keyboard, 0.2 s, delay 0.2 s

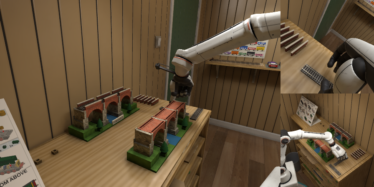R 189 352 917, -12 99 6, 38 -1 93, 24, tips 23 33 155, 24 95 157, 9 62 106, -14 57 94, -30 55 84. Base. Camera 417, 1 32 95, 100 -2 0

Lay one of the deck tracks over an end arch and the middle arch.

> d1 f9 e1 x6 thumb 0 2 -1 index 0 -2 -1 middle 0 0 -1
